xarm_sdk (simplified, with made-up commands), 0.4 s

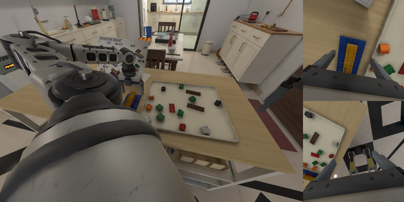R 402 27 263, 0 0 -100, 0 -100 0, 110. L 201 533 65, 0 0 -100, 77 -63 0, 106. Base. Head 62 44. Camera 79 72 448, 34 63 -70, 88 -47 0
right.set_servo_cartesian([402.3, 26.5, 263.0, -180.0, 0.0, 0.0])
right.set_gripper_position(850)
left.set_servo_cartesian([201.1, 533.1, 64.7, 180.0, -0.2, 50.6])
left.set_gripper_position(818)
base.move(0.0, 0.0, 0.0)
head.move(61.7, 44.4)

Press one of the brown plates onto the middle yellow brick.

right.set_servo_cartesian([402.5, 26.7, 263.1, -180.0, 0.0, 0.0])
left.set_servo_cartesian([302.5, 497.4, 74.9, 179.8, 0.1, 47.9])
head.move(61.5, 44.4)
